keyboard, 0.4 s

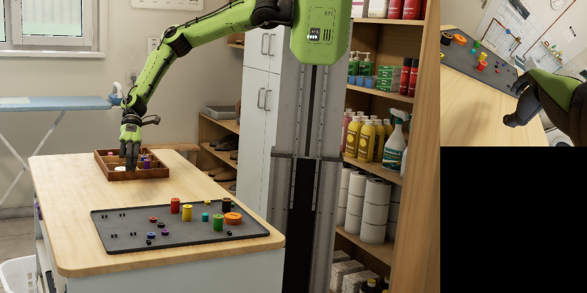R -255 473 1610, -7 97 -24, 13 -24 -96, 56, tips 15 11 124, 24 82 126, 7 82 125, -10 40 66. Base. Camera 574, 1 24 97, 100 -5 0

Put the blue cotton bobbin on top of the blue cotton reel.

> d36 f3 s106 k4 e17 j5
